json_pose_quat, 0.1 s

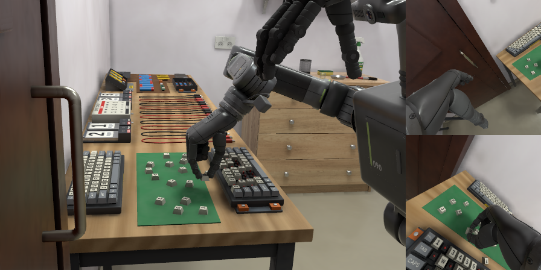R 523 -46 47, 0 0 -100, 100 7 0, 2, tips 15 34 124, 16 59 125, 6 44 68, -10 41 61, -21 40 55. L 462 300 320, 0 0 -100, -100 0 0, 96, tips 15 12 123, 21 -106 124, 4 -106 125, -13 -107 122, -28 -104 102. Base. Camera 678 793 387, -17 -94 -29, -99 16 4
{"right": {"position": [0.523, -0.046, 0.047], "rotation": [0.000, 0.680, 0.733, 0.000], "gripper": 0.002, "thumb": [0.015, 0.034, 0.124], "index": [0.016, 0.059, 0.125], "middle": [0.006, 0.044, 0.068], "ring": [-0.010, 0.041, 0.061], "little": [-0.021, 0.040, 0.055]}, "left": {"position": [0.462, 0.300, 0.320], "rotation": [0.002, 0.707, -0.707, 0.000], "gripper": 0.096, "thumb": [0.015, 0.012, 0.123], "index": [0.021, -0.106, 0.124], "middle": [0.004, -0.106, 0.125], "ring": [-0.013, -0.107, 0.122], "little": [-0.028, -0.104, 0.102]}, "base": [0.000, 0.000, 0.000]}

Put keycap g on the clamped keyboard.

{"right": {"position": [0.500, -0.055, 0.057], "rotation": [-0.004, 0.517, 0.856, -0.001], "gripper": 0.000, "thumb": [0.016, 0.039, 0.123], "index": [0.017, 0.054, 0.124], "middle": [0.006, 0.043, 0.068], "ring": [-0.010, 0.042, 0.060], "little": [-0.021, 0.040, 0.054]}, "left": {"position": [0.462, 0.299, 0.320], "rotation": [0.001, 0.707, -0.707, -0.001]}}
